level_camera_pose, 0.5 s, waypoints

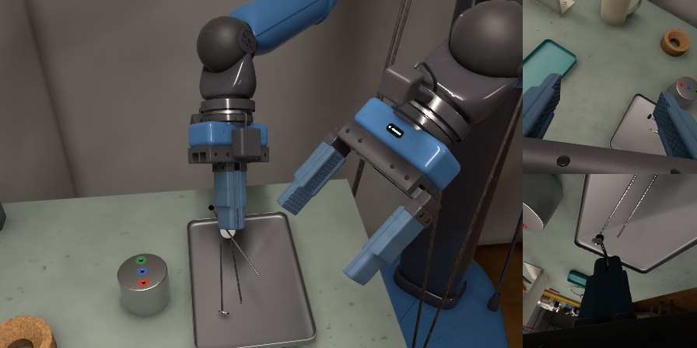R -39 511 541, 3 77 -64, 76 40 52, 1. L 59 374 380, -66 64 -40, -52 0 85, 94. Camera 1453, 0 63 78, 100 0 0
R490628385503577436576540552001 L515593345434564460448500585094

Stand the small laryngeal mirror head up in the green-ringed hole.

R477620385486576436529564571000
